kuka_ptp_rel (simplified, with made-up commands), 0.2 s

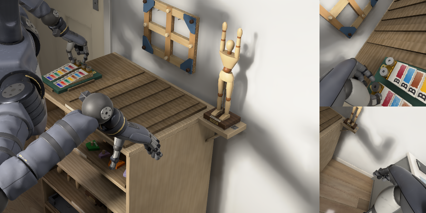R joints 107 108 -82 137 -83 73 -169, 341 -360 257, 0 0 -100, 94 34 0, 96, tips 15 -12 123, 21 106 124, 4 106 125, -13 107 122, -28 104 102. L joints 35 122 -83 110 -20 13 113, 288 581 77, 0 0 -100, -100 1 0, 17, tips 15 -24 124, 15 -69 125, 7 -43 74, -10 -40 66, -22 -39 59. Torso joints 644. Base. Camera 126 -1454 1109, 21 82 -53, 97 -23 4

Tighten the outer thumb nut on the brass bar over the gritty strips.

L: PTP_REL {A1 -0.13, A2 0.14, A3 0.20, A4 0.05, A5 0.04, A6 0.09, A7 0.08}
L: GRIP(17.4)
